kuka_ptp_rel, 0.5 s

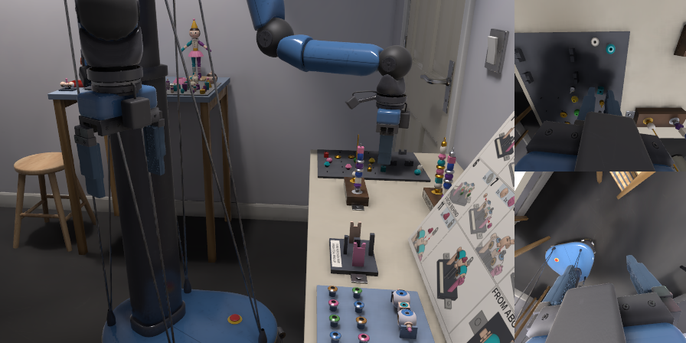R joints 34 1 113 0 -114 -34, 373 -410 167, 0 0 -100, 0 -100 0, 94. L joints 2 11 79 0 -90 17, 499 233 42, 0 0 -100, 33 -94 0, 21. Torso joints 842. Base. Camera 887 -777 403, -57 74 -36, 80 61 -1

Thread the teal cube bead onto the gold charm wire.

L: PTP_REL {A1 -0.28, A2 0.46, A3 -4.43, A4 -0.16, A5 4.25, A6 -0.60}
